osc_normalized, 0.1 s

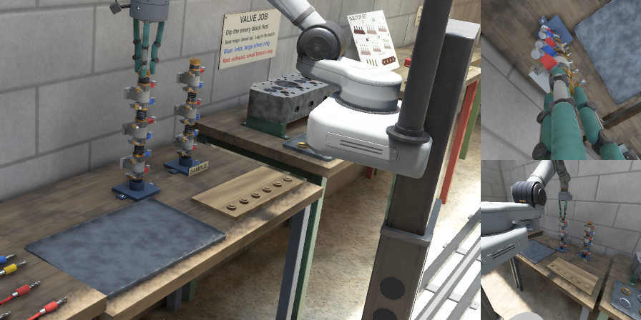R 665 -14 364, 2 0 -100, -99 10 -2, 29. Base. Camera -172 1478 812, 31 -87 -37, -92 -38 12

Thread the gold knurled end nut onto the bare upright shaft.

[0.000, 0.000, 0.000, 0.006, -0.005, -0.314, 0.68, 0.000, 0.000, 0.000]
